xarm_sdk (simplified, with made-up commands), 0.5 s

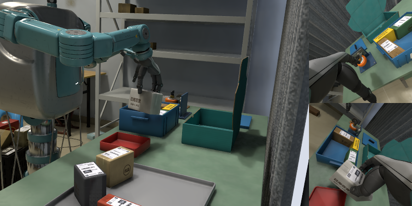R 478 -42 1007, -9 -18 -98, 57 80 -20, 52, tips 15 14 125, 21 81 125, 4 81 125. L 360 414 972, 0 0 -100, -100 0 0, 96, tips 15 12 123, 21 -106 124, 4 -106 125. Base. Camera 728 -1153 1229, -19 96 -23, 98 20 5
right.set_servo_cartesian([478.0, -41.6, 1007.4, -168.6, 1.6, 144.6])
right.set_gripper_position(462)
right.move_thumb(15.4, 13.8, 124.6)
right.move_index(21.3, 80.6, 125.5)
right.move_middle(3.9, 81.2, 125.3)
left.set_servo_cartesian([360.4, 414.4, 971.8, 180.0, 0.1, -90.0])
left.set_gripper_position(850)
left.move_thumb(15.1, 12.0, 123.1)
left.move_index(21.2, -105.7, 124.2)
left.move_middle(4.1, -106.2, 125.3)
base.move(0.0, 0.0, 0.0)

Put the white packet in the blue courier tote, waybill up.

right.set_servo_cartesian([420.7, 89.1, 1005.9, -165.0, 1.9, 167.3])
right.set_gripper_position(330)
right.move_thumb(15.5, 26.6, 122.6)
right.move_index(21.1, 71.8, 124.6)
right.move_middle(3.9, 76.3, 124.5)
left.set_servo_cartesian([360.4, 414.5, 971.7, 180.0, 0.0, -90.0])
base.move(0.0, -0.1, 0.0)
